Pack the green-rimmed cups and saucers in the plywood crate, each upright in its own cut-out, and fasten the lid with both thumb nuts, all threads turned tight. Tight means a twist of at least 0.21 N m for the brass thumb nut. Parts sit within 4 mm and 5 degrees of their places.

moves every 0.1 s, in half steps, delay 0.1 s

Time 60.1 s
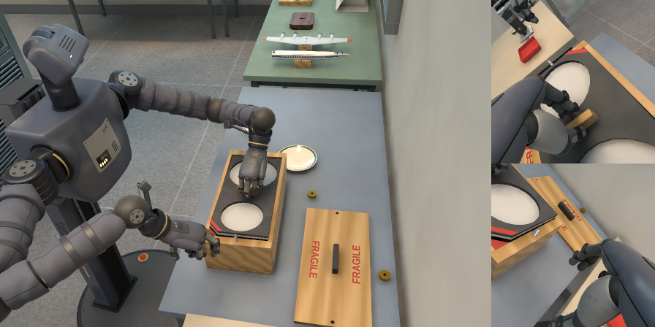C541 R459710408501600501599499515076t515501624i524592626m506592626r490540566l479539559e371670355 L491726477492600499528503596005t516464624i522443625m506445624r490458557l479462554e466708562

L497510498503500495500
L497510498503500495500
L497510498503500495500
L496508500502500497500
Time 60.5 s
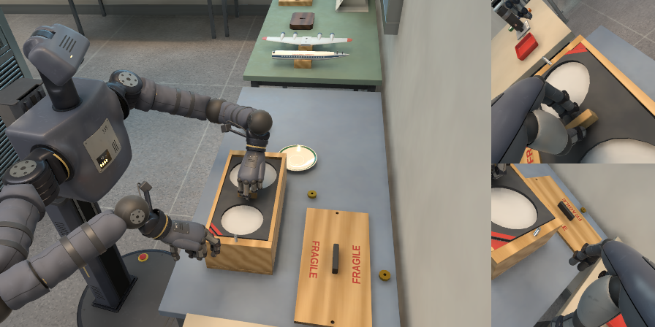C541 R460710408501600501599499515076t515501624i524592626m506592626r490540566l479539559e371671355 L490728477497600501529500596005t516464624i522443625m506445624r490458557l479462554e466709562

L496508500
L498508499
L500510500
L500510500
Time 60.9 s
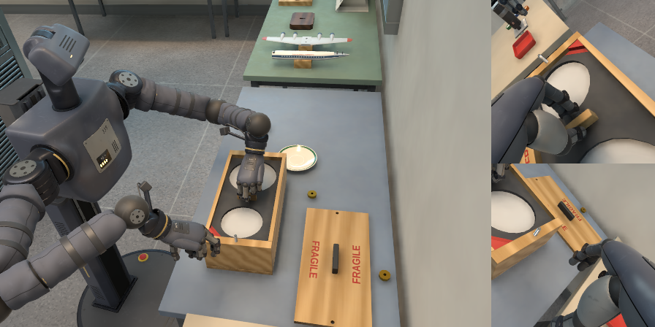C541 R459710408501600501599499515076t515501624i524592626m506592626r490540566l479539559e371670355 L490731476498600501529500596005t516464624i522443625m506445624r490458557l479462554e465710562

L500510500
L500508500
L497508501
L497510501
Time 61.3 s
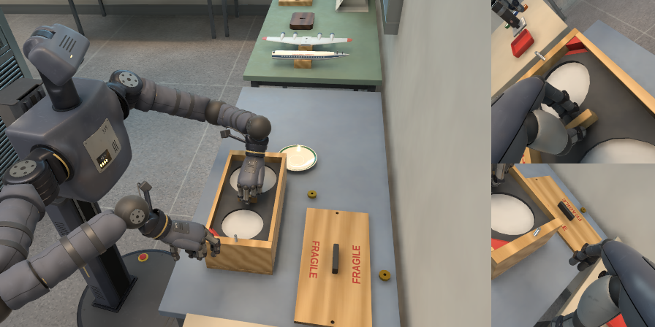C541 R459710408501600501599499515076t515501624i524592626m506592626r490540566l479539559e371670355 L490733476498600501529500596005t516464624i522443625m506445624r490458557l479462554e465711563

L500508500
hold
L500502500
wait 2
Lt503473488i498514494m499512494l500500501
L500502500500502500500t500495499i500502499m500502499l500500501
Lt500501500i500499500m501499500l501500500
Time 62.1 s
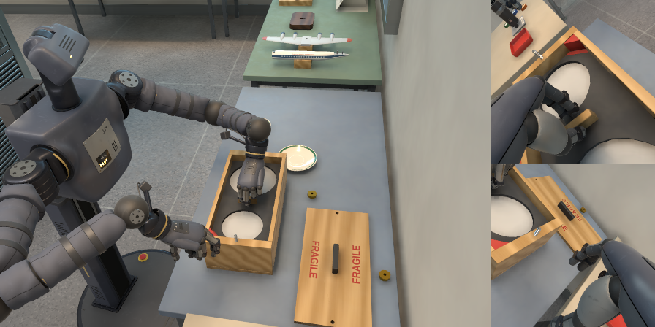C541 R459710408501600501599499515076t515501624i524592626m506592626r490540566l479539559e371670355 L490735476498600501529500596006t516464624i522443625m505445624r490458557l479462554e464711563

L500498500500498500500t500502500i500498500m501498500l501500500
L500482500t500503500i500497500m500497500
L500466500t500506500i500494500m500494500r500501501l500500501
L500460500t500506500i501494500m500493500r500501504l500500502
